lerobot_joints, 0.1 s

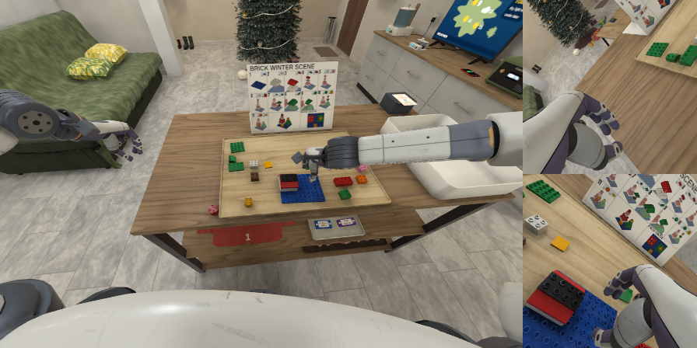R joints 106 39 -125 117 47 -54 88, 535 -128 881, 0 0 -100, 99 16 0, 50, tips 15 14 124, 24 77 125, 6 81 125, -10 40 66, -22 39 59. L joints 62 95 -59 116 84 -55 15, 469 429 991, 0 0 -100, -99 17 0, 16, tips 15 -31 124, 24 -62 126, 6 -62 125, -10 -40 66, -22 -39 60. Torso joints 660. Base. Head 5 51. Camera 126 7 1365, 62 6 -78, 9 -100 0
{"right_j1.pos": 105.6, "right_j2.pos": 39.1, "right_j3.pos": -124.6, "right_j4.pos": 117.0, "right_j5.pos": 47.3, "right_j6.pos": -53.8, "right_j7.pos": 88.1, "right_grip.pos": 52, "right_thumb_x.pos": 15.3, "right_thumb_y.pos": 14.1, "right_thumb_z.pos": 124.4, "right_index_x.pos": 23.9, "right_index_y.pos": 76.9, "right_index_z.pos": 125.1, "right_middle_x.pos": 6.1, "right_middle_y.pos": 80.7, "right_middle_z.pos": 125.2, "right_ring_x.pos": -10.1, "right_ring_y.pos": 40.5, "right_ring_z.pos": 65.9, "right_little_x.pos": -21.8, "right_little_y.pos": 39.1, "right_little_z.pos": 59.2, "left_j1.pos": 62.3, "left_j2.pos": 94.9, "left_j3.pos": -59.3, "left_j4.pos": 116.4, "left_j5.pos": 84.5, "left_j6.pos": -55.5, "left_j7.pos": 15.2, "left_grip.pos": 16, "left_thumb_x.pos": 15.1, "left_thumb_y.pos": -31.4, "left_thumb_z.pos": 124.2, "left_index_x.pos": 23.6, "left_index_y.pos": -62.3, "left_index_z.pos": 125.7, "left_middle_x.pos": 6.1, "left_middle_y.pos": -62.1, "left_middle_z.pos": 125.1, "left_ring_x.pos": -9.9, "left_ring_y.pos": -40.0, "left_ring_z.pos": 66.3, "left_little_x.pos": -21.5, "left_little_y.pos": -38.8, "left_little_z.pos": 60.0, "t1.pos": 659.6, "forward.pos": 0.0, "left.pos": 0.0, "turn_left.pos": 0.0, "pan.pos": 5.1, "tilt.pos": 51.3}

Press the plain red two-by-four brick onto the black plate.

{"right_j1.pos": 105.1, "right_j2.pos": 48.8, "right_j3.pos": -124.6, "right_j4.pos": 116.7, "right_j5.pos": 48.0, "right_j6.pos": -49.6, "right_j7.pos": 77.8, "right_grip.pos": 42, "right_thumb_x.pos": 15.3, "right_thumb_y.pos": 20.1, "right_thumb_z.pos": 124.4, "right_index_x.pos": 23.9, "right_index_y.pos": 73.4, "right_index_z.pos": 125.2, "right_middle_x.pos": 6.1, "right_middle_y.pos": 76.1, "right_middle_z.pos": 125.1, "right_ring_x.pos": -10.2, "right_ring_y.pos": 40.5, "right_ring_z.pos": 65.4, "right_little_x.pos": -21.6, "right_little_y.pos": 39.1, "right_little_z.pos": 59.3, "left_j1.pos": 62.2, "left_j2.pos": 94.9, "left_j3.pos": -59.4, "left_j4.pos": 116.4, "left_j5.pos": 84.4, "left_j6.pos": -55.4, "left_j7.pos": 15.2, "left_grip.pos": 16, "left_thumb_x.pos": 15.4, "left_thumb_y.pos": -31.7, "left_thumb_z.pos": 124.5, "left_index_x.pos": 23.6, "left_index_y.pos": -62.2, "left_index_z.pos": 125.7, "left_middle_x.pos": 6.1, "left_middle_y.pos": -62.9, "left_middle_z.pos": 125.7, "left_ring_x.pos": -9.9, "left_ring_y.pos": -40.0, "left_ring_z.pos": 66.4, "left_little_x.pos": -21.4, "left_little_y.pos": -39.4, "left_little_z.pos": 59.7, "t1.pos": 660.3, "forward.pos": -0.1, "left.pos": 0.0, "turn_left.pos": 0.0, "pan.pos": 5.1, "tilt.pos": 51.3}
